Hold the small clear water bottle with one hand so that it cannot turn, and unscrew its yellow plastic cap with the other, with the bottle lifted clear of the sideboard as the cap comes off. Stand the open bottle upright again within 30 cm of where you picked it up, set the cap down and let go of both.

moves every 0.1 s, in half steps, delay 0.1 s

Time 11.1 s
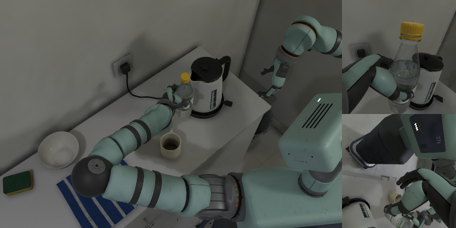C559 R571705402467588534488532406053t513507605i518572605m503572605e652682399 L513732406570564532542500409051t513492605i518428605m503428606e451682315

R505492497475518482500 L574518473500538498500
R506492499475518482500 L579520476500538500500t502473495
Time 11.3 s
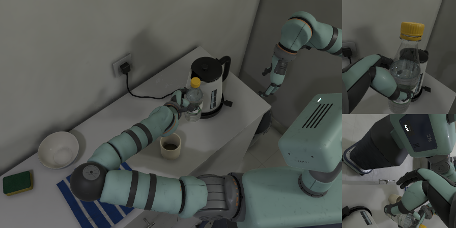C559 R572705402476593527483523404053t513507605i518572605m503572605e650681399 L521734403574564522529500404051t513492605i518428605m503428606e449692317

R506492499475518484500 L580524480500536500500
R502500501475522484500 L581526486500536500500
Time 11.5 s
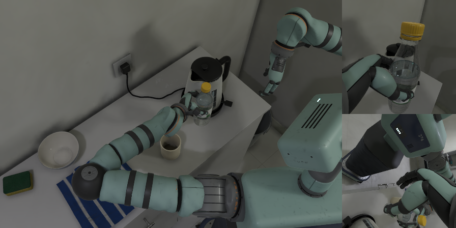C559 R572704402482596521479517404053t513507605i518572605m503572605e648681399 L528736401576564514518500402051t513492605i518428605m503428606e448697320

R497506503478524485500 L582528492500536500500
R488516503481526488500 L580532498500536498500
